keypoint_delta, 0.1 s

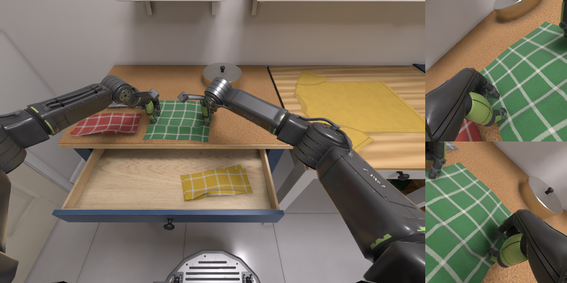R -30 492 530, -8 100 -2, -17 1 98, 10, tips 15 29 125, 15 65 126, 7 43 74, -10 41 66, -22 39 60. L -229 491 545, 9 100 -1, -17 1 -98, 12, tips 15 -26 125, 15 -63 125, 7 -44 74, -10 -40 66, -21 -39 60. Base. Head 0 50. Camera 1307, 0 77 64, 100 0 0

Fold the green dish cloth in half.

R500502501499501510502500490t500504500i500495500m500500500r500500500l500500500 L500503501501500505499500496t500501499i500505500m500500500r500500500l500500500 B500500500 E499500
